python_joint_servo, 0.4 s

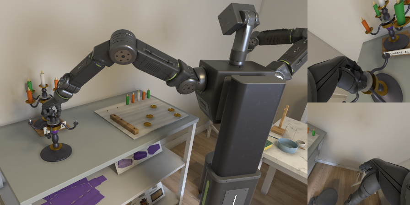R joints -9 128 16 118 99 -47 46, 483 -299 1184, 0 0 -100, 100 0 0, 81, tips 13 -10 103, 18 89 104, 3 90 105, -11 90 102, -24 88 86. L joints 22 124 -79 88 92 -19 62, 189 761 1007, -1 -1 -100, -28 -96 1, 18, tips 14 -24 104, 20 -54 105, 5 -55 105, -8 -33 51, -17 -33 46. Torso joints 768. Base. Camera -803 594 1543, 87 -25 -42, -24 -97 9
right.servo_j([-0.165, 2.235, 0.271, 2.066, 1.726, -0.812, 0.797])
right.gripper.move(0.081)
right.move_thumb(0.013, -0.010, 0.103)
right.move_index(0.018, 0.089, 0.104)
right.move_middle(0.003, 0.090, 0.105)
right.move_ring(-0.011, 0.090, 0.102)
right.move_little(-0.024, 0.088, 0.086)
left.servo_j([0.378, 2.160, -1.387, 1.537, 1.600, -0.327, 1.086])
left.gripper.move(0.018)
left.move_thumb(0.014, -0.024, 0.104)
left.move_index(0.020, -0.054, 0.105)
left.move_middle(0.005, -0.055, 0.105)
left.move_ring(-0.008, -0.033, 0.051)
left.move_little(-0.017, -0.033, 0.046)
torso.move(0.768)
base.move(0.000, 0.000, 0.000)

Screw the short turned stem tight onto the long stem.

right.servo_j([-0.161, 2.235, 0.270, 2.070, 1.724, -0.813, 0.801])
left.servo_j([1.326, 2.108, -1.692, 1.254, 2.152, -0.725, -0.583])
left.gripper.move(0.003)
left.move_thumb(0.013, -0.042, 0.098)
left.move_index(0.019, -0.043, 0.102)
left.move_middle(0.005, -0.047, 0.102)
left.move_ring(-0.009, -0.033, 0.048)
left.move_little(-0.017, -0.033, 0.044)
